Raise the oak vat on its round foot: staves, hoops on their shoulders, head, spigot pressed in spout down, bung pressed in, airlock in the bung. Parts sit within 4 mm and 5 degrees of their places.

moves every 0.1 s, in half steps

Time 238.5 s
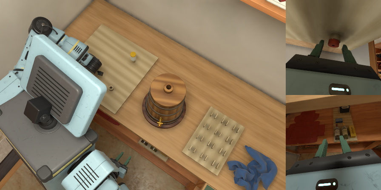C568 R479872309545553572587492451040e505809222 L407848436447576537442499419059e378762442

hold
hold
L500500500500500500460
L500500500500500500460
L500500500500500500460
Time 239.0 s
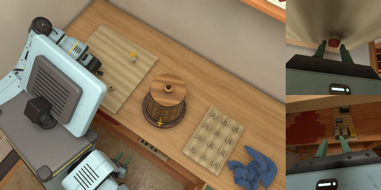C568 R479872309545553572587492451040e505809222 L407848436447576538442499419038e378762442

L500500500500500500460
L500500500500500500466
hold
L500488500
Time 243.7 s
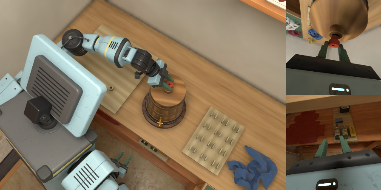C568 R479872309545553572587492451040e505809222 L535776373562577483527500596033e429742409

hold
hold
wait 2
L497498500
hold
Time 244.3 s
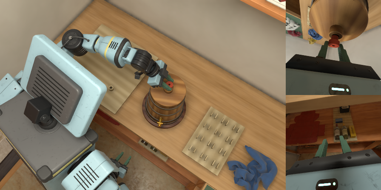C568 R479872309545553572587492451040e505809222 L534775373562577483527500596033e429742410

hold
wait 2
L501504502
L503510500
L503512500
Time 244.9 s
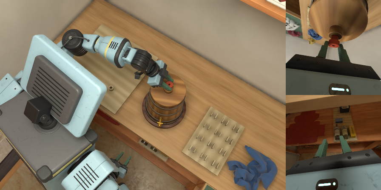C568 R479872309545553572587492451040e505809222 L534776373562577483527500596033e429742410

L500510500
L499510498
L499514498
L500498500
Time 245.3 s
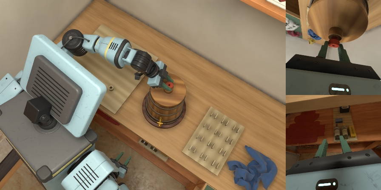C568 R479872309545553572587492451040e505809222 L535778373563576483527500596033e429743410

hold
L502496499500500500500
hold
hold
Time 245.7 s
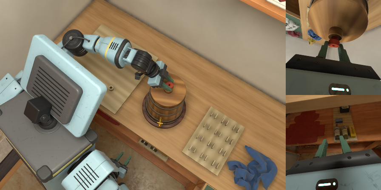C568 R479872309545553572587492451040e505809222 L535777373562577483527500596033e429743410

hold
L499504498
L499508498
L499514498
L499518498
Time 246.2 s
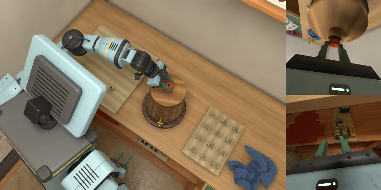C568 R479872309545553572587492451040e505809222 L535778373563576483526500596033e429743410

L499520498
L499518498
L499522498
L499526498
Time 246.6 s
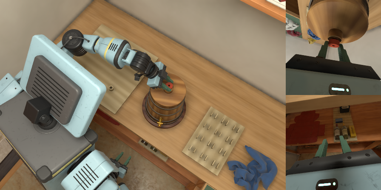C568 R479872309545553572587492451040e505809222 L534779373564575483526499596033e428744411

L500528500
L502530499
L500526497
L499522498
L499512498
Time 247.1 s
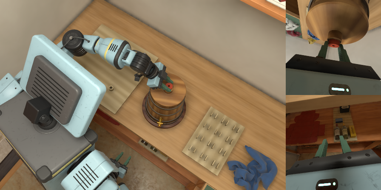C568 R479872309545553572587492451040e505809222 L534780373564575483526500596033e428745411

L499502498
hold
L500500497
hold
